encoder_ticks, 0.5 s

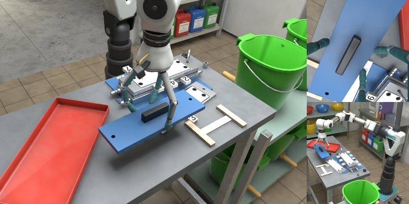R joints 122 58 -112 90 104 -91 -140, 619 -424 102, -1 1 -100, -98 17 1, 85, tips 0 -71 198, 34 24 199, -22 26 198. Torso joints 284. Base. Camera 987 -841 587, -51 58 -63, 72 69 7
3431,2703,779,3068,3234,1008,450,85,0,-71,198,34,24,199,-22,26,198,284,0,0,2048

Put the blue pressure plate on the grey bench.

3340,2644,769,2859,3215,1070,305,70,0,-23,194,29,-7,193,-21,-12,192,283,0,0,2048
